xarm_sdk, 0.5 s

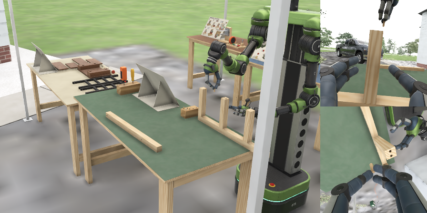R 704 52 1117, -9 30 -95, -95 27 17, 0, tips 0 -10 145, 12 8 147, -12 5 145. L 572 76 946, 96 3 26, 3 -100 1, 59, tips 0 39 145, 12 -38 147, -12 -38 147. Base. Camera 2020 1618 1815, -47 -79 -38, -86 51 0
right.set_servo_cartesian([703.5, 52.2, 1117.2, 169.8, 15.1, -108.4])
right.set_gripper_position(0)
right.move_thumb(0.0, -9.6, 145.2)
right.move_index(11.5, 7.8, 147.2)
right.move_middle(-11.5, 4.5, 144.9)
left.set_servo_cartesian([571.7, 76.2, 946.3, 1.5, -74.8, -179.9])
left.set_gripper_position(401)
left.move_thumb(0.0, 38.8, 145.4)
left.move_index(11.5, -37.6, 146.6)
left.move_middle(-11.5, -37.9, 146.9)
base.move(0.0, 0.0, 0.0)

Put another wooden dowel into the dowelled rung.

right.set_servo_cartesian([670.9, 104.8, 1086.1, 169.4, 10.2, -101.6])
right.move_thumb(0.0, -6.9, 144.2)
right.move_index(11.5, 2.3, 145.2)
right.move_middle(-11.5, 4.9, 145.1)
left.set_servo_cartesian([571.7, 76.6, 946.4, 1.3, -74.8, -179.8])
left.set_gripper_position(402)
left.move_thumb(0.0, 39.1, 145.5)
left.move_index(11.5, -38.0, 146.7)
left.move_middle(-11.5, -38.3, 146.9)
base.move(0.1, 0.2, 0.0)
